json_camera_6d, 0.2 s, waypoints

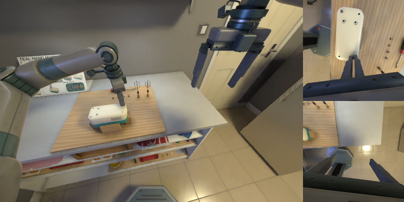R 225 -65 370, 0 73 69, 100 0 0, 128. L -162 10 555, 0 72 69, -44 -62 65, 8. Base. Camera 1401, 0 -73 -69
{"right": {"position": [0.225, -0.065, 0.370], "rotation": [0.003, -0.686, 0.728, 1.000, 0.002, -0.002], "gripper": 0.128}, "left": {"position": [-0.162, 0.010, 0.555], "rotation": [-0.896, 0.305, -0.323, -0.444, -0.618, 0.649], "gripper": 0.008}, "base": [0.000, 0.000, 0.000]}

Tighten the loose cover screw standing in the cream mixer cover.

{"right": {"position": [0.225, -0.065, 0.370], "rotation": [0.003, -0.687, 0.727, 1.000, 0.002, -0.002], "gripper": 0.128}, "left": {"position": [-0.162, 0.010, 0.555], "rotation": [-0.800, 0.412, -0.437, -0.600, -0.551, 0.579], "gripper": 0.023}, "base": [0.000, 0.000, 0.000]}
